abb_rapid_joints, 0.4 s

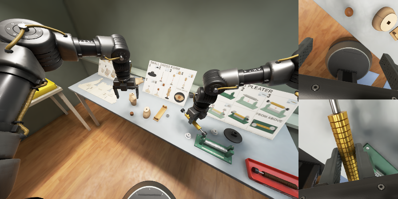R joints 110 33 -126 113 -61 6 -39, 485 -257 884, 0 0 -100, 44 -90 0, 23. L joints 112 13 -114 82 -75 24 158, 585 141 989, 0 0 -100, 0 -100 0, 110. Torso joints 698. Base. Camera 133 1 1398, 72 1 -69, 2 -100 0
T_ROB_R: MoveAbsJ [109.5,32.5,-125.5,113.2,-61.3,5.7,-39.1], vmax, fine, tool0;
T_ROB_R: g_MoveTo 23.2;
T_ROB_L: MoveAbsJ [112.0,13.0,-113.7,82.2,-74.6,23.7,158.0], vmax, fine, tool0;
T_ROB_L: g_MoveTo 110.0;
Set_torso [698.0];
Set_base [0.0,0.0,0.0];

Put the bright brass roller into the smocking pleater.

T_ROB_R: MoveAbsJ [109.9,48.9,-124.0,126.2,-67.5,-0.1,-64.2], vmax, fine, tool0;
T_ROB_R: g_MoveTo 0.0;
T_ROB_L: MoveAbsJ [111.9,13.1,-113.7,82.4,-74.5,23.6,158.1], vmax, fine, tool0;
Set_torso [699.3];
Set_base [0.1,0.0,0.0];
